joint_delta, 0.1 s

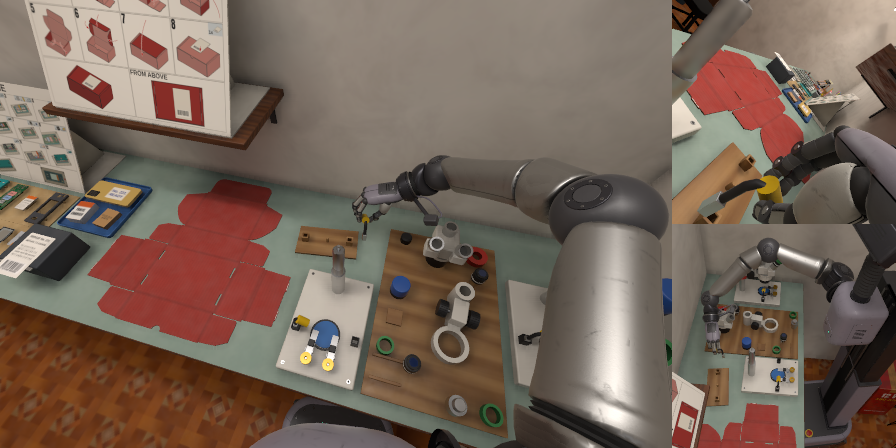R joints 107 24 34 71 16 -50 -109, 542 -30 141, -2 27 -96, 0 96 27, 13, tips 12 25 105, 20 51 106, 5 51 106, -9 36 48. Torso joints 819. Base. Camera 125 5 683, 59 5 -81, 8 -100 0

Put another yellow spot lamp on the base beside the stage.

R551546477548442395453487t501510497i499496499m500496499r500500500 B500500500
